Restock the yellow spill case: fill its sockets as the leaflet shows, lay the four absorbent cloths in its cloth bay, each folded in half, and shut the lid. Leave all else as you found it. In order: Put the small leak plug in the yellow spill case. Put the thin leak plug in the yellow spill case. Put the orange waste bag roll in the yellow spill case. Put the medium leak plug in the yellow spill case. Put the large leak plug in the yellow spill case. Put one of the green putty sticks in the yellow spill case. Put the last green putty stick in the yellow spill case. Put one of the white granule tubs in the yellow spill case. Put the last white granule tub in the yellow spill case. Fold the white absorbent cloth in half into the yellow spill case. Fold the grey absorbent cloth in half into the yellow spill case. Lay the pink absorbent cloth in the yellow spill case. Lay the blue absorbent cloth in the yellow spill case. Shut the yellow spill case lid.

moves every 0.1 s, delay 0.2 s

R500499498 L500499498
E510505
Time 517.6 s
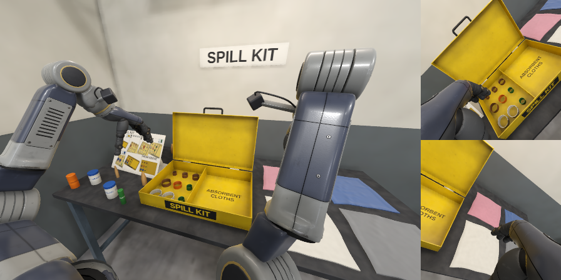C521 R552546330500600500549500587096t515488623i521606624m504606625r487607622l472604602e518561278 L437544361500600500451500413096t515512623i521394624m504394625r487393622l472396602e398554301 E529521

E535516
E567532
E595545
R501500498 E608551
E601547
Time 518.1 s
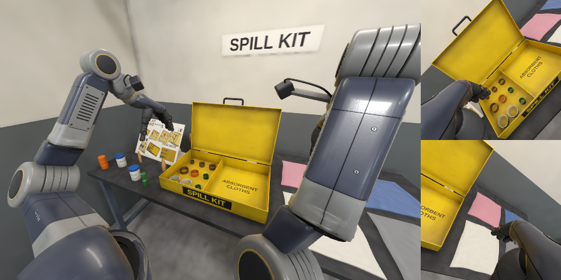C528 R575543315500600500568500573096t515488623i521606624m504606625r487607622l472604602e530558274 L470542373500600500432500427096t515512623i521394624m504394625r487393622l472396602e418551324 E543528

E575535
L500499498
hold
hold
hold
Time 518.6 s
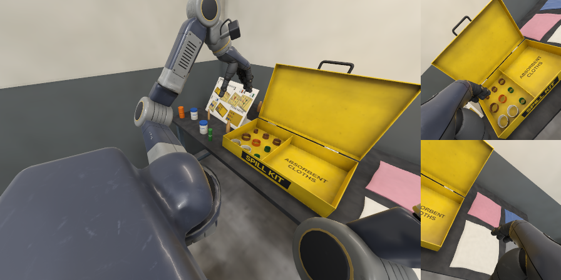C538 R602540284500600500590500543096t515488623i521606624m504606625r487607622l472604602e544555262 L526538376500600500410500457096t515512623i521394624m504394625r487393622l472396602e459547350 E565538

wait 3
R499498499 L500498498
R499495499e500495500 L500495498e500496500
R500490498e500490500 L499489498e500491500
R500484498e500485500 L499484499e500486500
R499479498e501481500 L499479498e501481501
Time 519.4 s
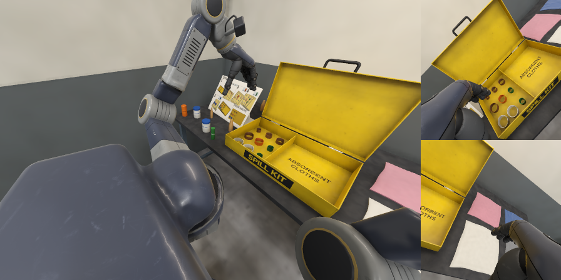C538 R602539283500600500591500542096t515488623i521606624m504606625r487607622l472604602e544554261 L527538376500600500409500458096t515512623i521394624m504394625r487393622l472396602e460546350 E565538

R499475498e501477500 L499475498e502477501
R499474498e500475500 L500473498e502475500
R499477498e500477500 L500476498e501478500
R500480498e500480500 L499479498e501481500
R500482499e500482500 L499481499e501483500
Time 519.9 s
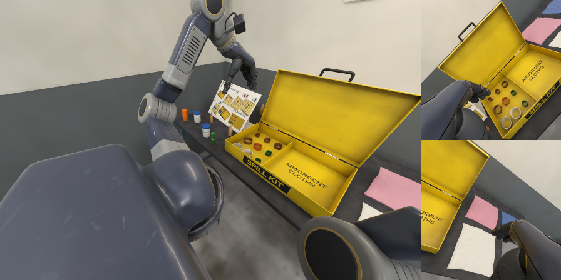C538 R602538283500600500591500542096t515488623i521606624m504606625r487607622l472604602e545552261 L527536376500600500409500458096t515512623i521394624m504394625r487393622l472396602e460545350 E565538

R499484499e500484500 L500484499e500485501
R499482498e500483500 L500482498e500483501
R499479498e500480500 L499479498e500480500
R499480498e500480500 L499479498e500481500
R499480498e500481500 L499480498e500481500
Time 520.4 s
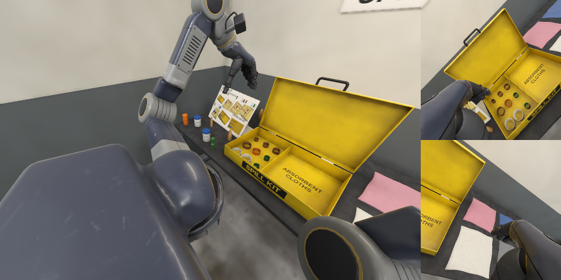C538 R602538283500600500591500542096t515488623i521606624m504606625r487607622l472604602e545552261 L527536376500600500409500458096t515512623i521394624m504394625r487393622l472396602e460545350 E565538

R500479498e500480500 L499479498e501481500
R500481498e500481500 L499480498e501482500
R499483498e500484500 L500482498e501484501
R499481498e500482500 L500481498e500482501
R500479498e500480500 L499480498e500480500
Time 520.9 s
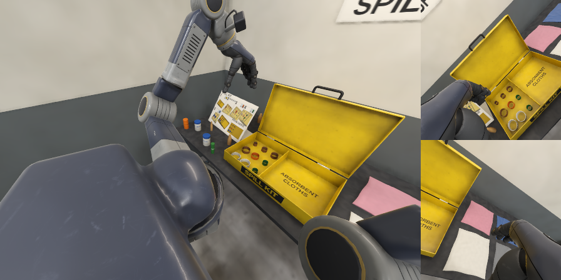C538 R602537283500600500591500542096t515488623i521606624m504606625r487607622l472604602e545552261 L527536376500600500409500458096t515512623i521394624m504394625r487393622l472396602e461545350 E565538

R499481498e500482500 L499481498e500482500
R499482498e500483500 L499481498e500483500
R499482498e500483500 L499481498e500483501
R500483498e499483501 L499483498e499484501
R500487498e498487501 L500487498e499487500
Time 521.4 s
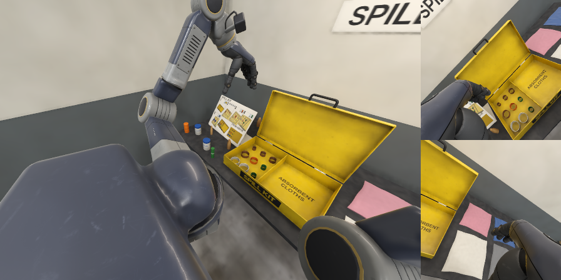C538 R602538283500600500591500542096t515488623i521606624m504606625r487607622l472604602e545552261 L527536376500600500409500458096t515512623i521394624m504394625r487393622l472396602e460545350 E565538

R499493498e499493500 L500492498e499492500
hold
L499498499
hold
hold
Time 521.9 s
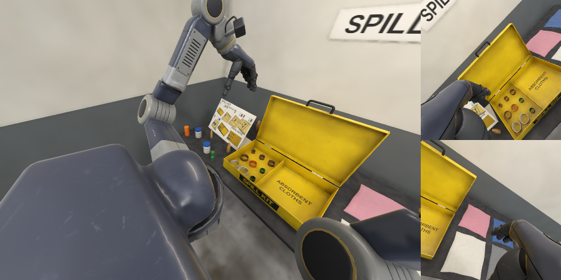C538 R602540283500600500591500542096t515488623i521606624m504606625r487607622l472604602e545555261 L527538376500600500409500458096t515512623i521394624m504394625r487393622l472396602e460547350 E565538

R499498498
hold
B501504501
B502509502
B502514503
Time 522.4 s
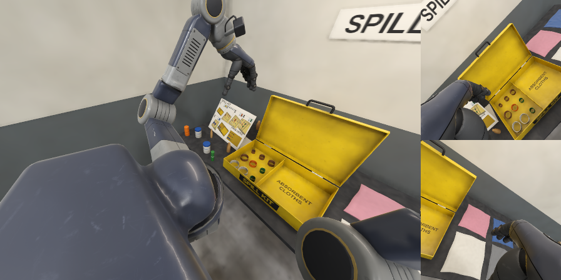C538 R602539283500600500591500542096t515488623i521606624m504606625r487607622l472604602e544555262 L527538376500600500409500458096t515512623i521394624m504394625r487393622l472396602e460547350 E565538

B503519504
B504524506
B505529507
B506533508
B506537508
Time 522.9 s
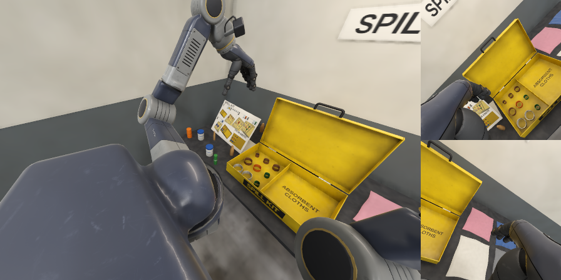C538 R602539284500600500591500542096t515488623i521606624m504606625r487607622l472604602e544555262 L527538376500600500409500458096t515512623i521394624m504394625r487393622l472396602e460547350 E565538

B506540509
B507544510
B508548512
B508550512
B509552512
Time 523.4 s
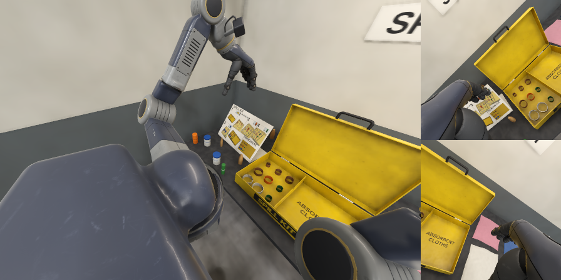C538 R602539283500600500591500542096t515488623i521606624m504606625r487607622l472604602e544555262 L527538376500600500409500458096t515512623i521394624m504394625r487393622l472396602e459547351 E565538

B509555513
L500499497 B509557513
B509557513
B510558514
B510559514
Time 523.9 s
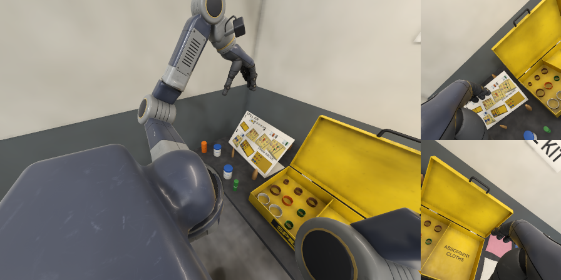C538 R602539283500600500591500542096t515488623i521606624m504606625r487607622l472604602e544555261 L527538376500600500409500458096t515512623i521394624m504394625r487393622l472396602e460547350 E565538

B509558513
B509557513
B509556513
B509555513
B509553513
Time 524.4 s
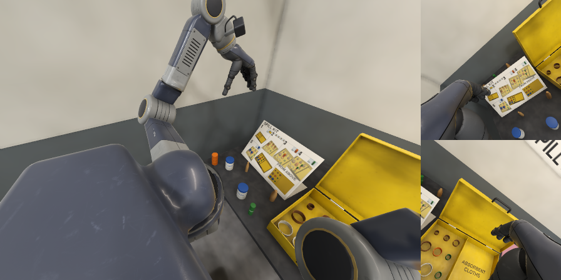C538 R602539283500600500591500542096t515488623i521606624m504606625r487607622l472604602e545555258 L527538376500600500409500458096t515512623i521394624m504394625r487393622l472396602e461547347 E565538

B509551512
B508548511
B507544510
B506540510
B506537509
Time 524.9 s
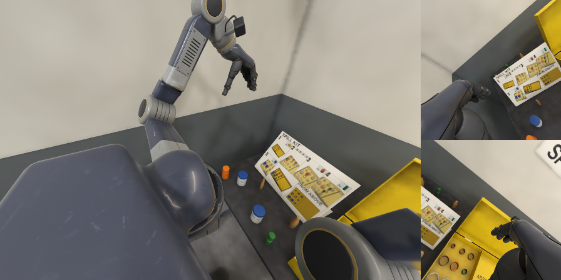C538 R602539283500600500591500542096t515488623i521606624m504606625r487607622l472604602e545554258 L527538375500600499409500458096t515512623i521394624m504394625r487393622l472396602e461547347 E565538

B506533507
B505529506
B504524506
B503519505
B502514503
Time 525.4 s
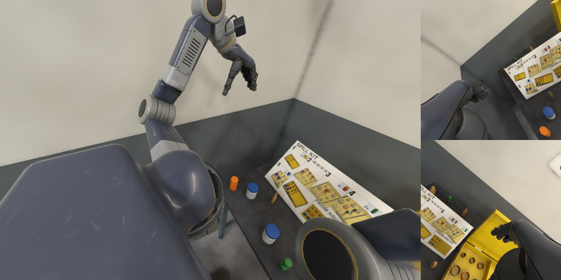C538 R602539283500600500591500542096t515488623i521606624m504606625r487607622l472604602e545554260 L527538375500600499409500458096t515512623i521394624m504394625r487393622l472396602e460547349 E565538

B501509502
hold
hold
hold
hold
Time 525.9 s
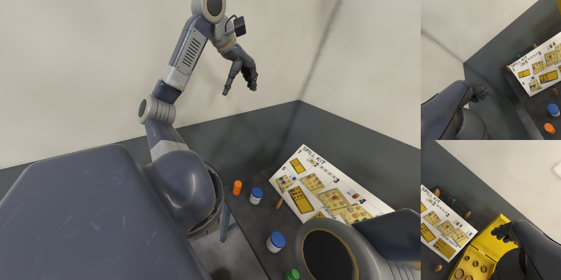C538 R602539283500600500591500542096t515488623i521606624m504606625r487607622l472604602e545555261 L527538375500600500409500458096t515512623i521394624m504394625r487393622l472396602e460547349 E565538

hold
hold
hold
hold
hold
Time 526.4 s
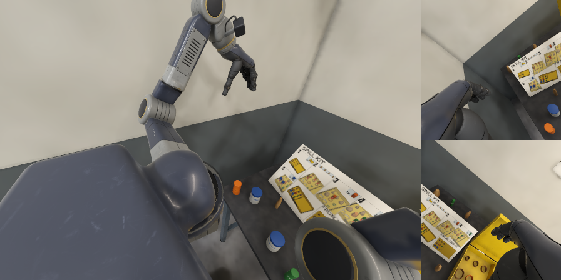C538 R602539283500600500591500542096t515488623i521606624m504606625r487607622l472604602e544555261 L527538376500600500409500458096t515512623i521394624m504394625r487393622l472396602e460547350 E565538

hold
E487501
E461503
E428505
E397508
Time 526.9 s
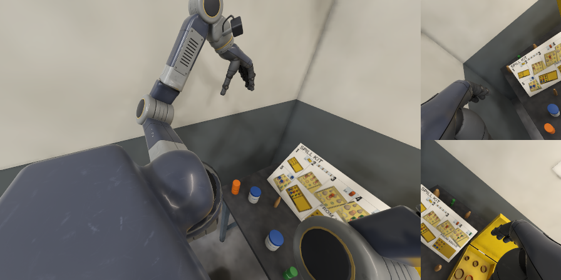C538 R599539289500600500588500547096t515488623i521606624m504606625r487607622l472604602e543554264 L519538377500600500412500453096t515512623i521394624m504394625r487393622l472396602e453547347 E562538

E375509
L500499498 E367510
E373509
E393508
E425506
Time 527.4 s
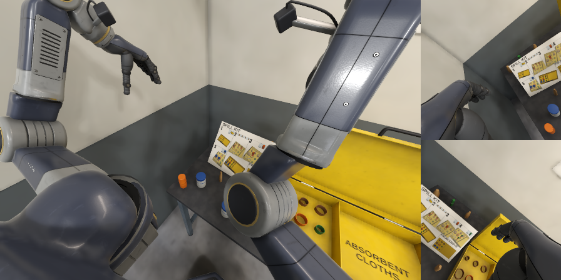C541 R545538336500600500543500590096t515488623i521606624m504606625r487607622l472604602e515554282 L428537359500600500457500410096t515512623i521394624m504394625r487393622l472396602e393546296 E525541

hold
hold
hold
hold
hold
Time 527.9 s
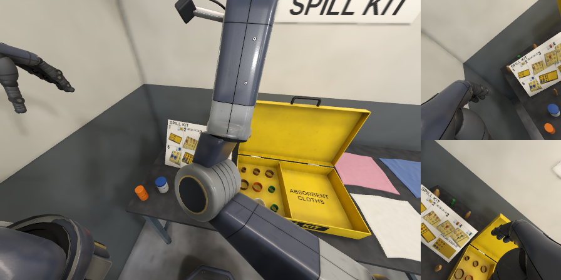C542 R517538344500600500518500598096t515488623i521606624m504606625r487607622l472604602e501553285 L398536337500600500482500402096t515512623i521394624m504394625r487393622l472396602e380546267 E510542

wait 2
B503500500
B512500500
R501500500 B525500499
B535500498
B539500498
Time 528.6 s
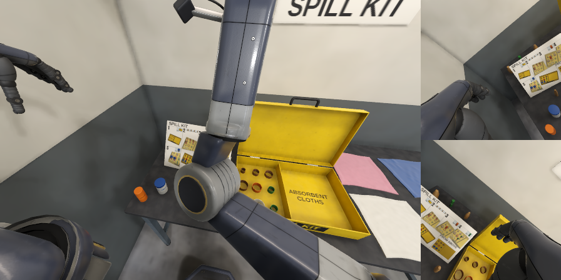C542 R516537345500600500518499598096t515488623i521606624m504606625r487607622l472604602e502553287 L397536337500600500482500402096t515512623i521394624m504394625r487393622l472396602e380546269 E510542

B535500499
B525500499
B511500499
hold
hold
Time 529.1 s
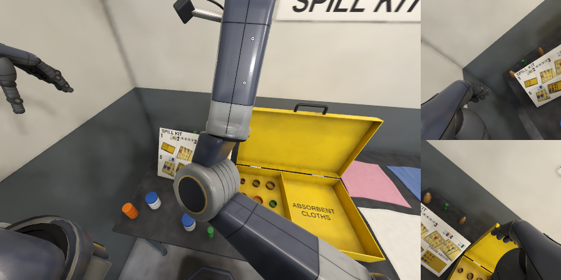C543 R516539343500600499518501598096t515488623i521606624m504606625r487607622l472604602e500553280 L397537335500600499482499402096t515512623i521394624m504394625r487393622l472396602e379546262 E510542

hold
hold
hold
hold
hold
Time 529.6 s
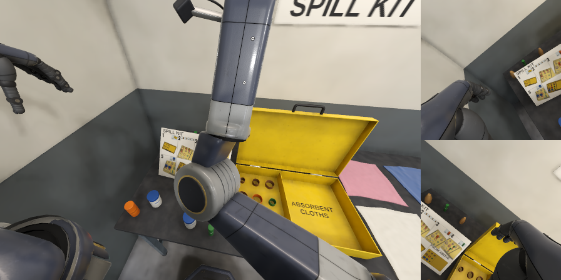C542 R516538345500600500518500598096t515488623i521606624m504606625r487607622l472604602e501553285 L397537337500600500482500402096t515512623i521394624m504394625r487393622l472396602e380546267 E510542

hold
hold
hold
Rr500499500 L502500501
Ri501500500m501500500r500482501l500495503
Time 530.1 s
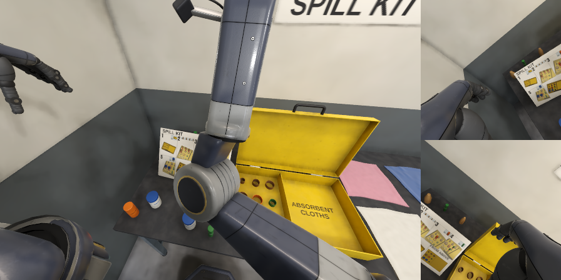C542 R516538344500600500518500598096t515488623i521606624m504606625r487607622l472604602e501553285 L397536336500600500482500402096t515512623i521394624m504394625r487393622l472396602e380546267 E510542

Ri502500500r501452490l503467506
Rm502500500r502437461l507440489
R501499497i502500500r502454449l507441461
Rr502480458l503468454
Rr501497482l501493468
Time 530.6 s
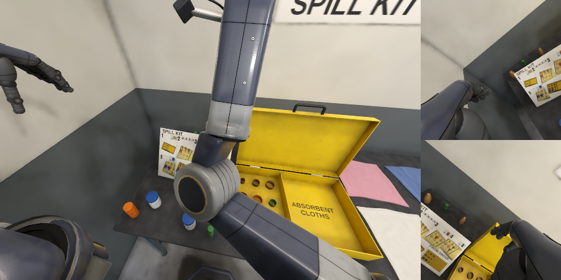C542 R516538344500600500518500598096t515488623i523606624m506606625r489542588l478546593e501553284 L397537336500600500482500402096t515512623i521394624m504394625r487393622l472396602e380546266 E510542

Rl501501490
R501501499t500503501i500494501m500497500r500500495l500501495
R501510497500499500500t500511501i500485501m500488500e494507494
R500520496t500511501i500486501e487513486
R498531495500498500500t500513500i500489500m500488500e482518480
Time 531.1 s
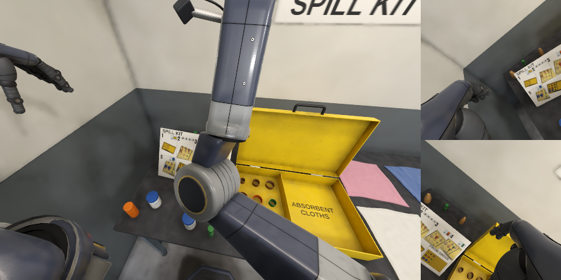C542 R516539344500600500518500598096t515489623i524602625m506605625r490540568l479539561e501553284 L397537337500600500482500402096t515512623i521394624m504394625r487393622l472396602e380546266 E510542

R497539495500497500500t500511500i500490500m500488500e480520473
R498542495500497500500t500512500i500496500m500488500e479518468
R498542495500497500500t500507500i500496500m500495500e485523473
R498543494500497499500t500501500i500501500e493529482
R498543495500498499500t500505500i500496500m500498500
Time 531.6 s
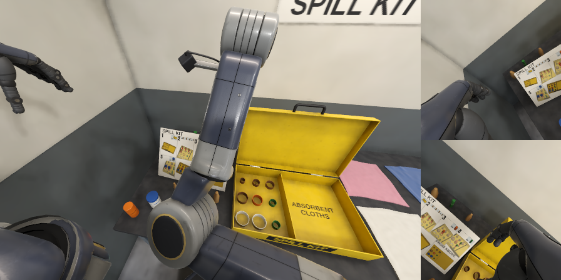C542 R514561343500600500512501599060t515510624i524585626m506584625r490540566l478540559e490565270 L397536337500600500482500402096t515512623i521394624m504394625r487393622l472396602e380546267 E510542

R498542495500497500500t500502500i500498500
R498541495501497500500t500505500
R498542495500497500500t500499500e502531482
R498543495500497501500e504529482
R497542495500497501500e505530481
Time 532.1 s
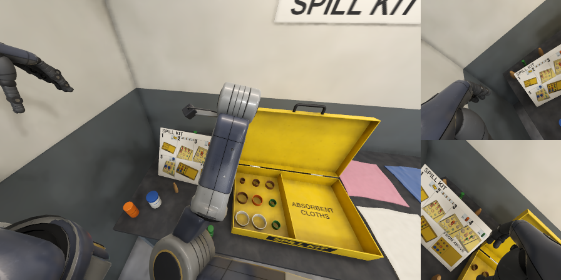C542 R513585340501600500507500600055t515513624i524582626m506582625r490540566l478540559e490583261 L397536337500600500482500402096t515512623i521394624m504394625r487393622l472396602e380546266 E510542

R497542495500498500500
R498542495500498500500e513534484
R498543495500497500500e516533483
R499543496e515528482
R499542496501499500500e515525482
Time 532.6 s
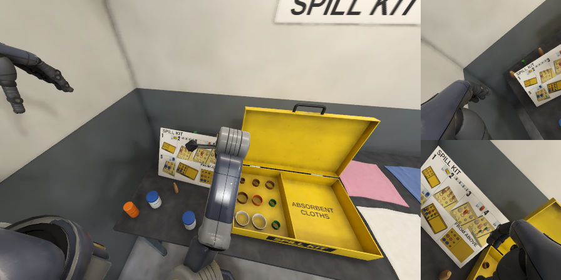C542 R511609339500600499502501600056t515511624i524582626m506582625r490540566l478540559e496601251 L397537337500600500482500402096t515512623i521394624m504394625r487393622l472396602e380546266 E510542

R500542497501499500500e515524482
R501542498
R501543498
R501543498
R501543498e516515487
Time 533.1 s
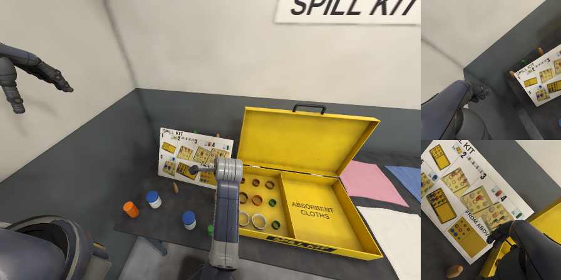C542 R511633338500600500500500600056t515511624i524582626m506582625r490540566l478540559e505614242 L397536337500600500482500402096t515512623i521394624m504394625r487393622l472396602e380546267 E510542

R500541498
R500532498
R501521498
R501510498
R501502499
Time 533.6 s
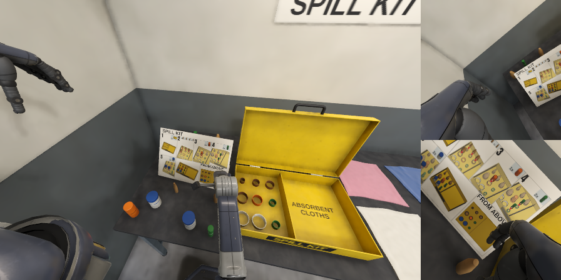C542 R510653337500600500500500600056t515511624i524582626m506582625r490540566l478540559e513621236 L397536337500600500482500402096t515512623i521394624m504394625r487393622l472396602e380546267 E510542

hold
hold
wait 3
R502499498
hold
hold
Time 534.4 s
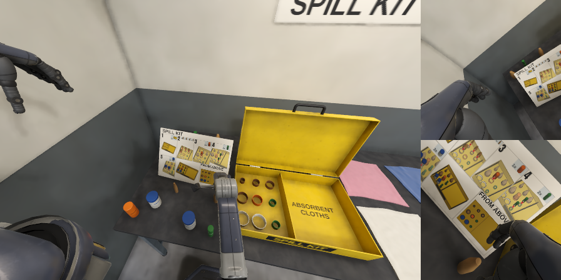C542 R511653337500600500500500600056t515511624i524582626m506582625r490540566l478540559e514621236 L397536337500600500482500402096t515512623i521394624m504394625r487393622l472396602e380546267 E510542

hold
R500507499t500502500i500499500m500499500
R500516499t500509499i500496499m500496499r500501499l501500499
R501524499t500503500i500499500m500498500r500501500l501500500
R500528500t500510499i500495499m500494499r500501498l501500499
R499529500t500498500i500499500m500500501r500500501l500499501e506503498
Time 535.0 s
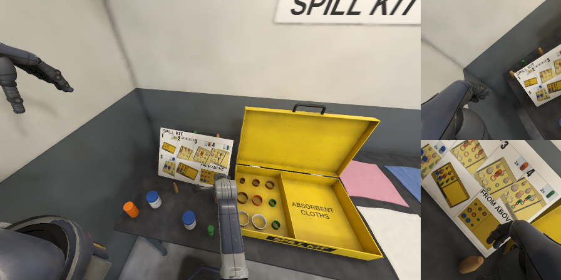C542 R511658337500600500500500600050t515516624i524580625m506580625r490540565l479540559e516623235 L397536337500600500482500402096t515512623i521394624m504394625r487393622l472396602e380546267 E510542

R500528500i500499500e504502499
R500522499
R501514499m500501500
R501506499
hold
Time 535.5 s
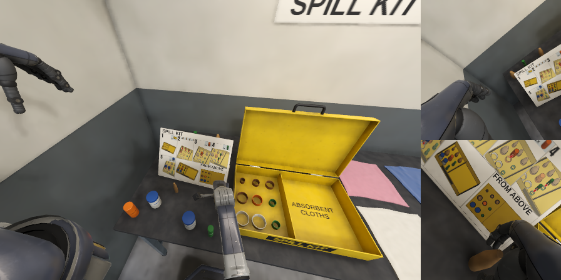C542 R510673338500600500500500600049t515515624i524579625m506579626r490540566l479539560e519625234 L397537337500600500482500402096t515512623i521394624m504394625r487393622l472396602e380546267 E510542

hold
Rt500504500i500496500m500495499
Rt500512500i500488500m500488499
Ri500488500m500488500
Rt500511500i500488500m500489500
Rt500502500i500495500m500496500
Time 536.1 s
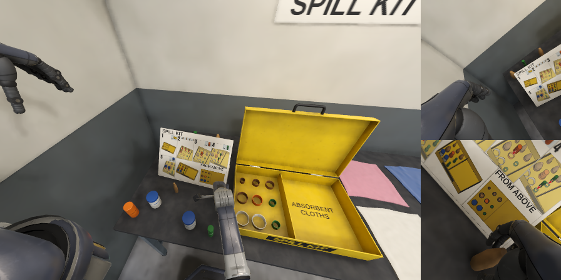C542 R510674338500600500500500600036t515521624i524572625m506572625r490540566l479539560e520625234 L397536337500600500482500402096t515512623i521394624m504394625r487393622l472396602e380546267 E510542

Rt500498500i500499500m501500500
Rt501505499i499498499m500499499r500500499l500501499
Rt501512497i499495498m500495498r500500497l501500497
Rt501516496i499492498m500493498
Ri499492498m500494498r500500497l501501497
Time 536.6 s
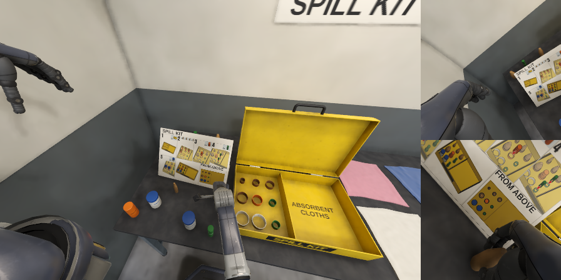C542 R510674338500600500500500600026t515526624i524566625m506566625r490540566l479539559e519625234 L397536337500600500482500402096t515512623i521394624m504394625r487393622l472396602e380546267 E510542

Rt501509498m500495499r500500497l501500497
Rr500500497
Rr500500497l500500498
Rt501510498r500500497l500500498
hold
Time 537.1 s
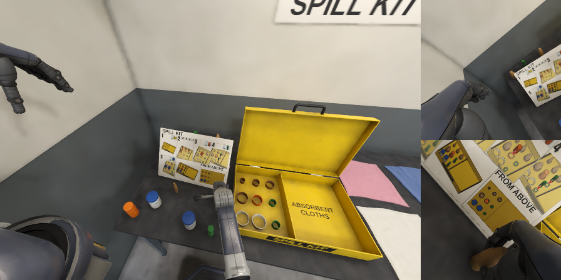C542 R510674338500600500500500600023t515527624i524565625m506565625r490540561l479539555e519625234 L397536337500600500482500402096t515512623i521394624m504394625r487393622l472396602e380546267 E510542

R501498499i499494499r500501497l500501498
R501488498
R501475498
R501463499
R501456499i499494498r499501499l500501499
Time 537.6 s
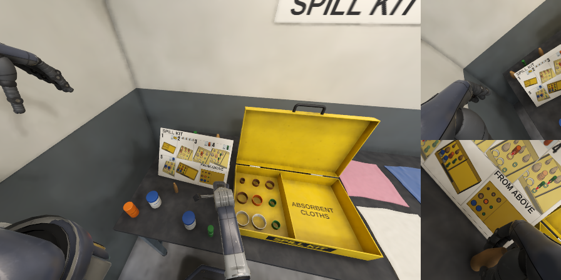C542 R510670338500600500500500600023t515526624i524565626m506564625r491541557l479540552e519624234 L397536337500600500482500402096t515512623i521394624m504394625r487393622l472396602e380546267 E510542

R502454499e481487508
R503455499t501512497i499493498m500495498e479485510
R509462501t500511497i499494498m500496498r500502499
R516470504499501500500
R527482509499503500500
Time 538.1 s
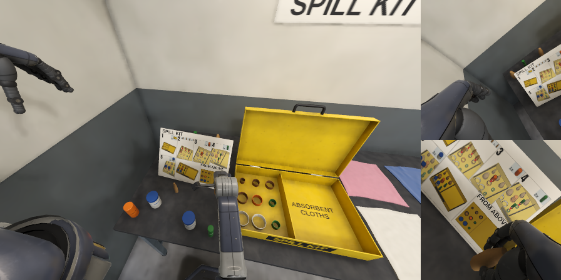C542 R511647338500600500500500600023t515526624i524565625m506564625r490542556l478541551e510619238 L397537337500600500482500402096t515512623i521394624m504394625r487393622l472396602e380546267 E510542

R536492513500503500500
R541498515500503500500t501510498
R543499515500504500500e503496525
R543500515501504500500t502512497m499495498e504495525
R543501515501504500500t502514496i499493498m499494498e507496527
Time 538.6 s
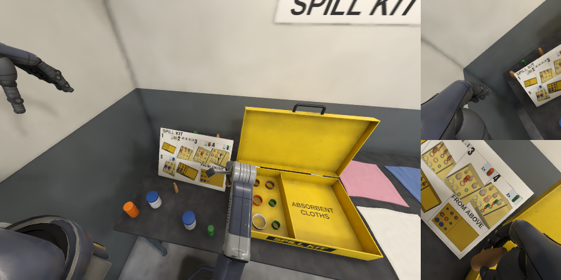C542 R529640344500600499506501600023t514526624i524565625m506564625r490543556l478541551e510616251 L397536337500600500482500402096t515512623i521394624m504394625r487393622l472396602e380546266 E510542

R544501516501504500500t502516496i499492498e509495529
R544500516500504500500
R543501515500504500500m500494498
R541503514501504500500i499491498
R535510512501503500500
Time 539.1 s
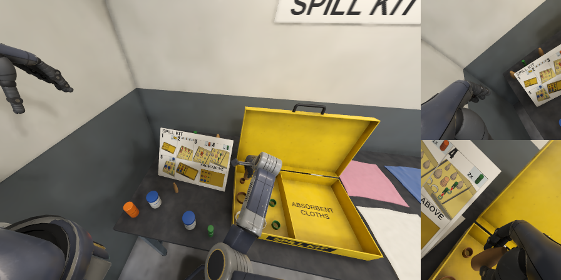C542 R553641354500600499513501599023t515527624i524565625m506564625r490543556l478541551e515613267 L397536337500600500482500402096t515512623i521394624m504394625r487393622l472396602e380546266 E510542

R528519510501502500500
R520530508e511504505
R512537505e509506500
R507531503
R504521501
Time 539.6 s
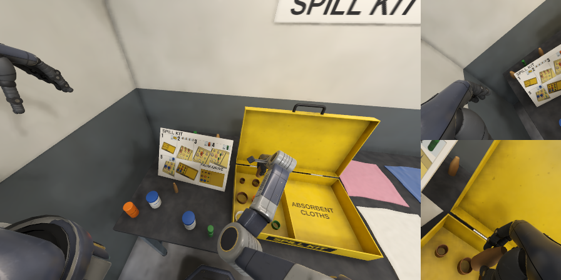C542 R568652360500600500517501599023t515527624i524565626m506564625r490543556l478541551e522614273 L397536336500600500482500402096t515512623i521394624m504394625r487393622l472396602e379546266 E510542

R502510499
Rt501509498i499494498m500496499
R501499499
hold
hold
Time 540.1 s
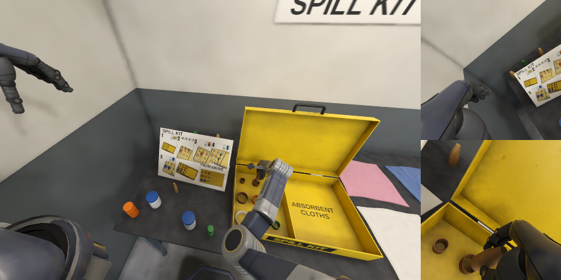C542 R569660361500600500517500599023t515527624i524565625m506564625r490543556l478541551e524616272 L397536336500600500482500402096t515512623i521394624m504394625r487393622l472396602e379546266 E510542

R500501499
R499504499501501500500
R499505499
R500505499501500500500
R500505499
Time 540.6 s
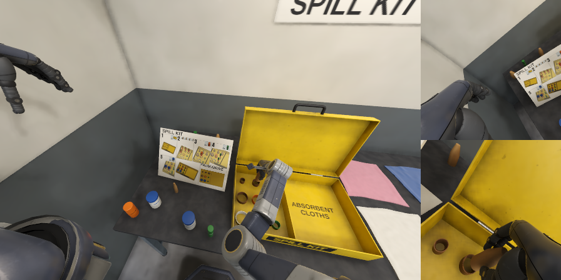C542 R569661361500600501518499598023t515527624i524565625m506564625r490543556l478541551e524616271 L397536336500600500482500402096t515512623i521394624m504394625r487393622l472396602e379546266 E510542

R499506499501500500500
R499505499502500500500
R500505499
R501505498
R501505498
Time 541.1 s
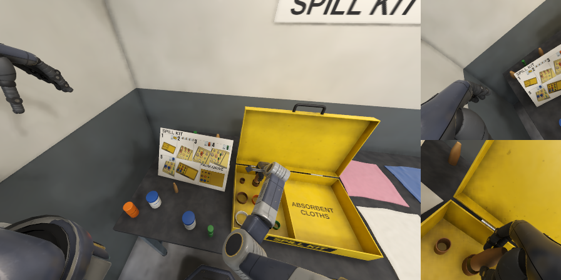C542 R568664361500600503518497598023t515527624i524565625m506564625r490543556l478541551e525618269 L397536336500600500482500402096t515512623i521394624m504394625r487393622l472396602e380546266 E510542

R501505499
R501505499
R501505499
R500505499
R500505499
